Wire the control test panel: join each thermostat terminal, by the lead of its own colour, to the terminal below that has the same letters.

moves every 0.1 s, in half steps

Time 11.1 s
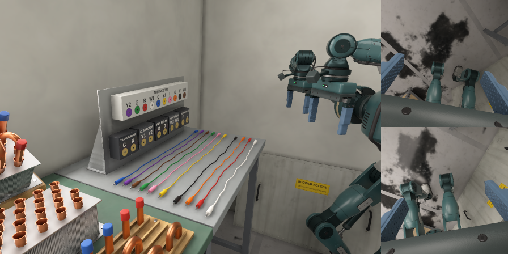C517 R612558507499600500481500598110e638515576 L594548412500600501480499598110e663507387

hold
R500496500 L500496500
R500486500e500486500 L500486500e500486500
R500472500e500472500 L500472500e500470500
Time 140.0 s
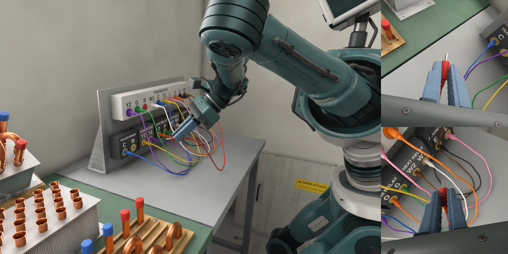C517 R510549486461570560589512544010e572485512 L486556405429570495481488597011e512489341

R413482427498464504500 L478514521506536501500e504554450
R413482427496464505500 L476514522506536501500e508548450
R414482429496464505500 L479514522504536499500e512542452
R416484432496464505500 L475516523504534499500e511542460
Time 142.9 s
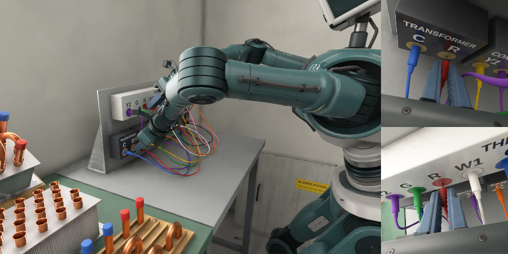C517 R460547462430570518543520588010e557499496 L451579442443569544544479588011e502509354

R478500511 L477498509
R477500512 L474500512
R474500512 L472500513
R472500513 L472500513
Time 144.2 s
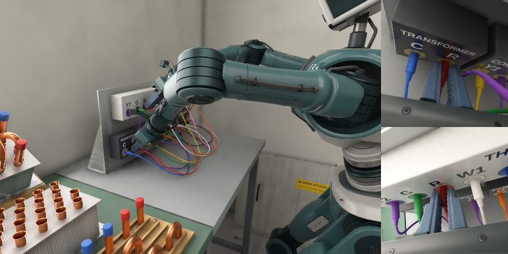C517 R458547463431570518543520588010e557499495 L449579443443569544544480588011e502510355

hold
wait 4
R503500498
hold
hold
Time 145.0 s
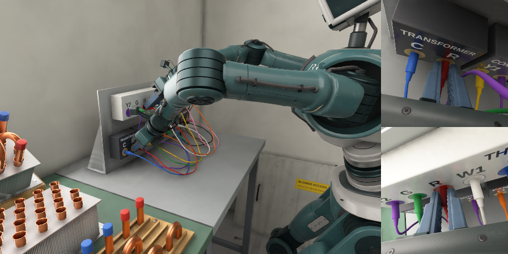C517 R458547463430569519543520588010e557499495 L449579443443569545544479588011e502510355

R503500498500498500512 L503500498500500500511
R502500499 L502500499
hold
hold
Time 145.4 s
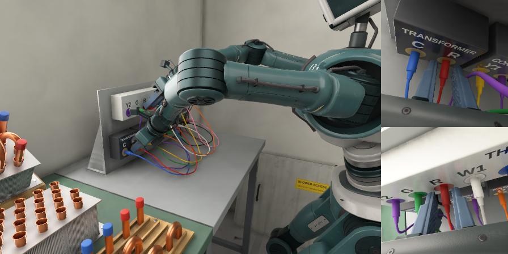C517 R458547462430569518543520588022e557499495 L449579443443569545543479588022e502510355

hold
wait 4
R498500501
hold
R498500501
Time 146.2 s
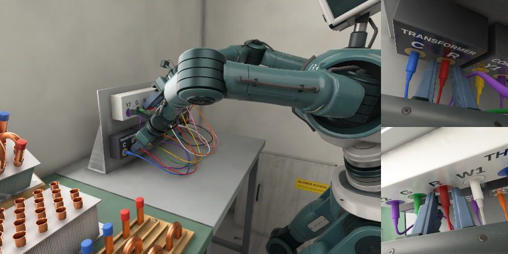C517 R458547463430569518543520588022e557500495 L449579443443569545544479588022e502510355

hold
hold
R506496498 L508490494
R512492496 L519476486
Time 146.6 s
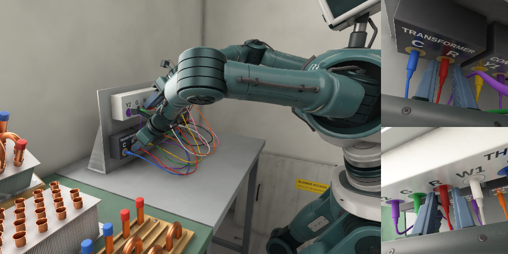C517 R459546463430569518543520588022e557499496 L451578443443569545544479588022e502509354

R521484492 L536454474
R530480490502500499500 L551440465497500500500e521462450
R536476489 L559430459e527456446
R539476489503500498500 L563424457497500500500
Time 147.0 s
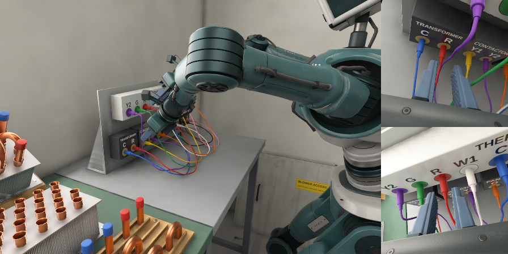C517 R465542461430569519543519588022e559495498 L462565435443569544544480588022e507502344

R539478489 L564426456496500501500
R545478490503500498500 L562428460
R559484497503502498500 L558436471496498501500
R576490502506500498500 L553448484494498502500
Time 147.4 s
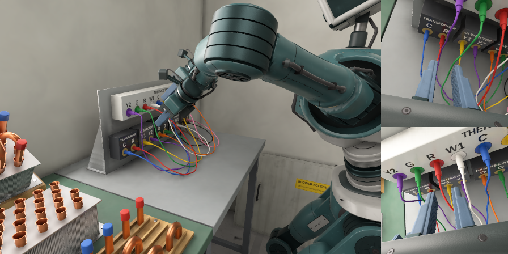C517 R477538459431570521543517589022e563489501 L475550427442570542544483588022e514496333

R590496509508500497500 L549460496492500503500
R602502515506500495540 L545466504492500503540
R606504524506500495540 L544472510492500503540e504466519
R602504535506502495540 L547478513492500503540e502464526
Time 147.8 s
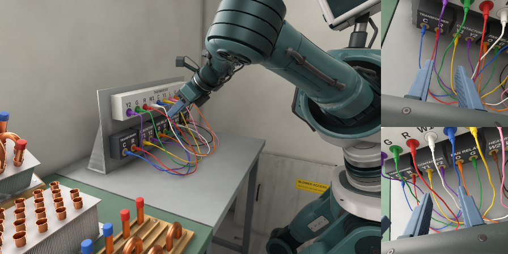C517 R498538462432570524543511590041e572482510 L485543429440570538544489589037e515491334

R597506548508502494540 L552486517492500503540e499466533
R591508560508500494540e562480554 L556490519492500503540e498466541
R588508570506500495540 L558494522492500503540
R586506574506502495540 L558496522492500503540
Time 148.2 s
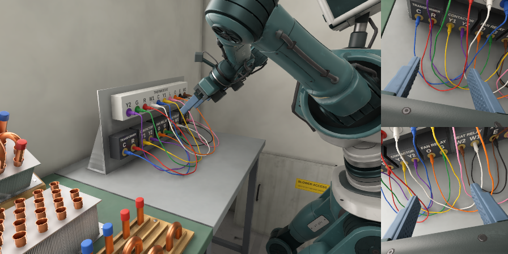C517 R515539473434570527543506590072e585478521 L495541432438571535544495589068e515483342

R579506571506502495538 L556498519495500504540
R570506563506500495500 L552498517495500504533
R554506547506500495500 L538498515494500502500
R535504531 L524498510
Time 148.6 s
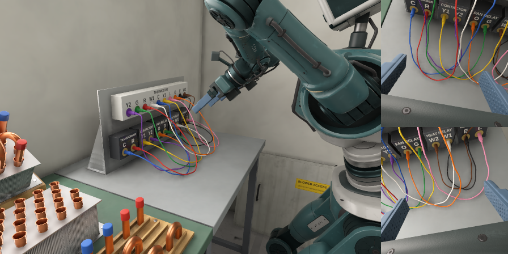C517 R531540487436571531544500590110e599480532 L507541436436571531544500590109e515478353

R515502514 L510500503
hold
hold
R498500501
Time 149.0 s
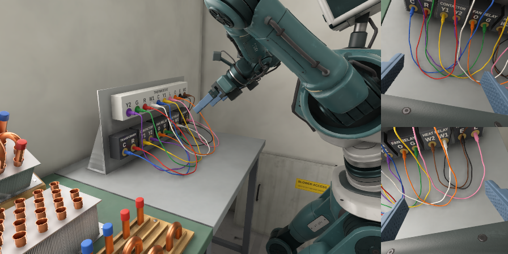C517 R532541488437571531544500590110e601481534 L507541436437571531544500590110e515477354

hold
hold
hold
hold
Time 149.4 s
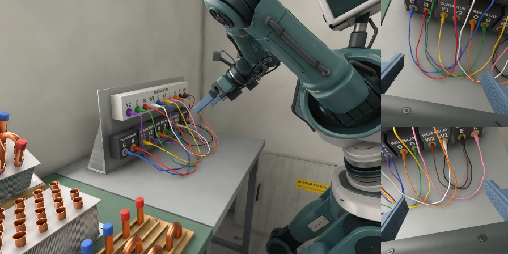C517 R532541488437571531544500590110e601481534 L507541436437571531544500590110e515477354

hold
hold
hold
hold
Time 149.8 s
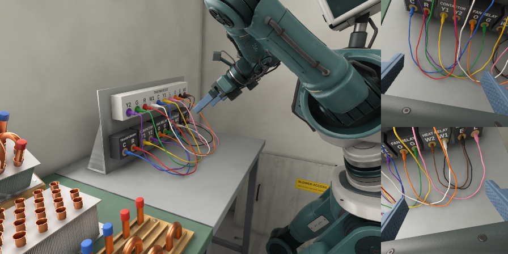C517 R532541488437571531544500590110e601481534 L507541436437571531544500590110e515477354

done
